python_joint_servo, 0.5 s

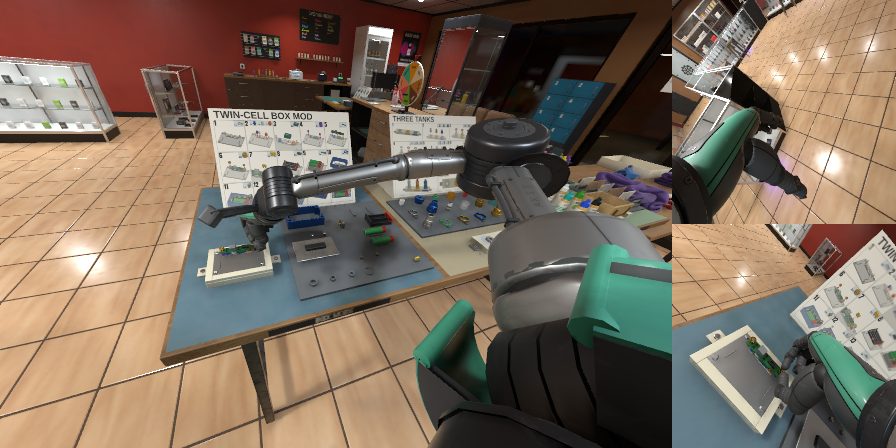R joints 121 58 -120 118 56 -59 75, 535 -195 37, 5 1 -100, 100 -4 5, 0, tips 17 36 106, 19 56 108, 7 44 73, -10 40 65, -21 40 58. L joints 109 68 -61 106 69 -112 58, 477 359 298, 0 0 -100, -85 -53 0, 96, tips 15 12 123, 21 -106 124, 4 -106 125, -13 -107 122, -28 -104 102. Torso joints 233. Base. Head -40 30. Camera 130 -59 400, 59 -56 -59, -64 -76 9
right.servo_j([2.106, 1.010, -2.092, 2.061, 0.976, -1.023, 1.313])
right.gripper.move(0.000)
right.move_thumb(0.017, 0.036, 0.106)
right.move_index(0.019, 0.056, 0.108)
right.move_middle(0.007, 0.044, 0.073)
right.move_ring(-0.010, 0.040, 0.065)
right.move_little(-0.021, 0.040, 0.058)
left.servo_j([1.905, 1.182, -1.059, 1.852, 1.199, -1.946, 1.009])
left.gripper.move(0.096)
left.move_thumb(0.015, 0.012, 0.123)
left.move_index(0.021, -0.106, 0.124)
left.move_middle(0.004, -0.106, 0.125)
left.move_ring(-0.013, -0.107, 0.122)
left.move_little(-0.028, -0.104, 0.102)
torso.move(0.233)
base.move(0.000, 0.000, 0.000)
head.move(-0.704, 0.522)

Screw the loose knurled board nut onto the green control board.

right.servo_j([2.105, 1.009, -2.092, 2.062, 0.975, -1.023, 1.315])
right.gripper.move(0.004)
right.move_thumb(0.013, 0.033, 0.106)
right.move_index(0.023, 0.059, 0.108)
right.move_middle(0.007, 0.044, 0.072)
